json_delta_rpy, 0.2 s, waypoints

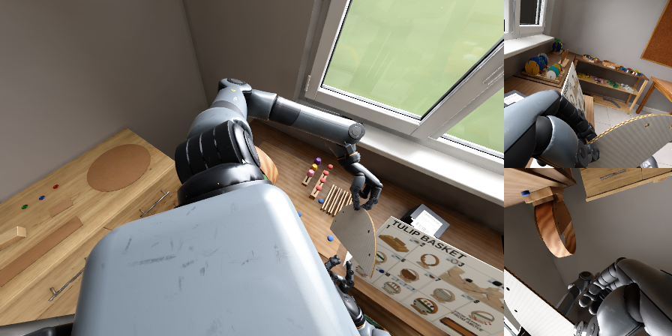R 362 26 203, 48 63 61, -80 60 1, 20, tips 16 29 123, 25 65 124, 6 65 125, -13 40 67. L 452 146 320, -47 -65 -60, -81 58 0, 0, tips 17 -40 123, 24 -55 125, 6 -55 124, -14 -42 56. Base. Head 71 55. Camera 74 68 814, 19 54 -82, 95 -33 0

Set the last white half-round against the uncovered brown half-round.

{"right": {"position": {"x": 8.6, "y": 19.0, "z": 14.2}, "rotation": {"roll": 2.4, "pitch": 2.0, "yaw": 0.1}, "thumb": {"thumb_x": 0.2, "thumb_y": 0.8, "thumb_z": 0.0}, "index": {"index_x": -0.2, "index_y": -0.4, "index_z": 0.0}, "middle": {"middle_x": 0.0, "middle_y": -0.4, "middle_z": 0.0}, "ring": {"ring_x": -0.2, "ring_y": -0.1, "ring_z": -0.5}}, "left": {"position": {"x": 0.1, "y": 0.0, "z": -0.1}, "thumb": {"thumb_x": 1.6, "thumb_y": -15.1, "thumb_z": -6.0}, "index": {"index_x": -1.0, "index_y": 7.8, "index_z": -3.0}, "middle": {"middle_x": 0.0, "middle_y": 6.3, "middle_z": -3.2}, "ring": {"ring_x": 0.1, "ring_y": 0.0, "ring_z": -0.1}}}
